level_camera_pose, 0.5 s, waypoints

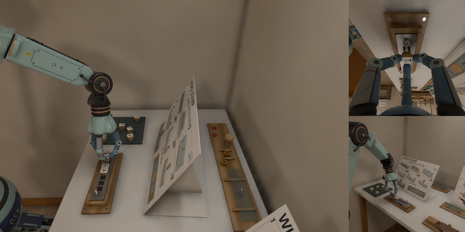R -235 548 535, 1 94 -34, 88 -18 -44, 19, tips 0 -20 147, 18 11 147, -10 6 144. Base. Camera 618, 1 58 82, 100 -1 0
R441637384501594466588482456019t500500500i500500500m500500500 B500500500

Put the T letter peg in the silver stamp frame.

R441639384501593464588483456004t500506498i495492497
